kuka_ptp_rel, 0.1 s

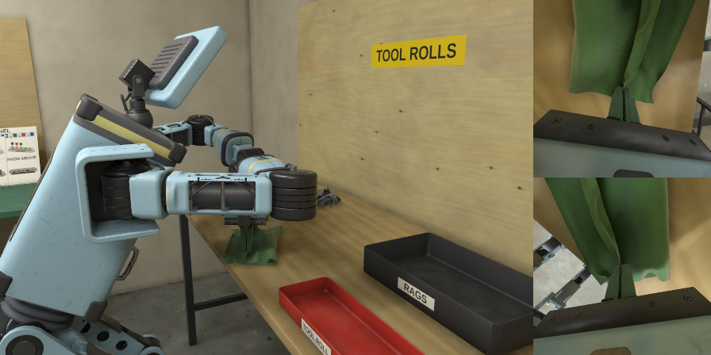R joints 121 33 -95 127 86 -85 31, 380 -98 34, 0 1 -100, 89 -45 -1, 2. L joints 129 25 -105 107 94 -77 -38, 467 79 34, -1 0 -100, -88 47 1, 2. Torso joints 342. Base. Camera 11 -1136 501, 37 90 -24, 92 -39 -2

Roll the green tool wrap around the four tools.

R: PTP_REL {A1 -0.04, A2 0.50, A3 0.43, A4 -0.86, A5 1.12, A6 0.18, A7 -1.40}
R: GRIP(0.8)
L: PTP_REL {A1 0.12, A2 -0.65, A3 0.00, A4 -1.51, A5 1.05, A6 -0.28, A7 -1.07}
L: GRIP(0.0)
SET_torso({t1 1.9})
